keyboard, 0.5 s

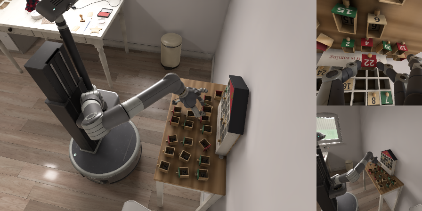R 242 933 648, 66 75 -2, 8 -4 100, 41, tips 0 -34 176, 30 108 169, 0 30 178, -30 109 169. Base. Camera 1050, 0 81 58, 100 1 0

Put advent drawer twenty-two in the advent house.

> d26 r13 s74 q5 l1 x15
